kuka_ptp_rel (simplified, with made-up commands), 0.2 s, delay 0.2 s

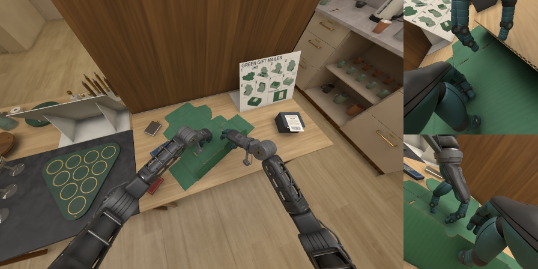R joints 11 27 -20 103 49 -50 -22, 559 -133 849, 24 23 -94, 71 62 33, 42, tips 16 17 124, 21 74 126, 4 74 126, -12 75 121. L joints 35 11 -47 78 34 -59 -5, 581 -21 797, 1 0 -100, -70 72 0, 33, tips 13 -21 124, 21 -68 125, 4 -70 125, -12 -72 122. Torso joints 357. Base. Head 0 60. Camera 228 0 1505, 50 0 -87, 0 -100 0

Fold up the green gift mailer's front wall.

R: PTP_REL {A1 0.62, A2 -0.67, A3 -0.47, A4 -1.26, A5 -0.19, A6 0.45, A7 -0.37}
R: GRIP(24.1)
L: GRIP(33.2)
